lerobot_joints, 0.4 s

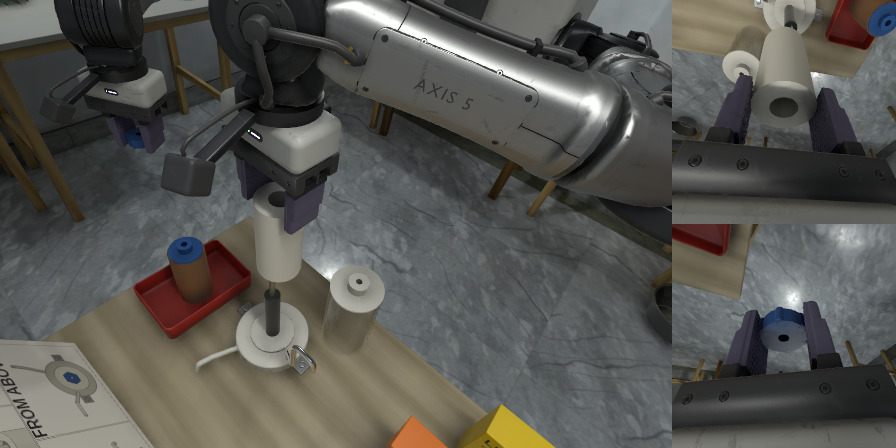R joints 91 42 -87 92 91 -94 -161, 574 -237 223, 0 0 -100, 50 -87 0, 35. L joints 100 21 -85 81 98 -100 61, 575 75 320, 0 0 -100, 0 -100 0, 53. Torso joints 308. Camera 761 279 581, -57 -39 -72, -66 74 12
{"right_j1.pos": 91.1, "right_j2.pos": 42.2, "right_j3.pos": -86.8, "right_j4.pos": 91.5, "right_j5.pos": 90.9, "right_j6.pos": -93.9, "right_j7.pos": -160.7, "right_grip.pos": 37, "left_j1.pos": 100.4, "left_j2.pos": 21.2, "left_j3.pos": -85.3, "left_j4.pos": 81.4, "left_j5.pos": 98.5, "left_j6.pos": -100.0, "left_j7.pos": 61.4, "left_grip.pos": 57, "t1.pos": 307.6}

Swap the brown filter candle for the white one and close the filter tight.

{"right_j1.pos": 91.1, "right_j2.pos": 42.2, "right_j3.pos": -86.8, "right_j4.pos": 91.5, "right_j5.pos": 91.0, "right_j6.pos": -93.9, "right_j7.pos": -160.7, "right_grip.pos": 0, "left_j1.pos": 99.3, "left_j2.pos": 19.9, "left_j3.pos": -85.5, "left_j4.pos": 81.0, "left_j5.pos": 97.4, "left_j6.pos": -98.9, "left_j7.pos": 62.1, "left_grip.pos": 46, "t1.pos": 307.7}
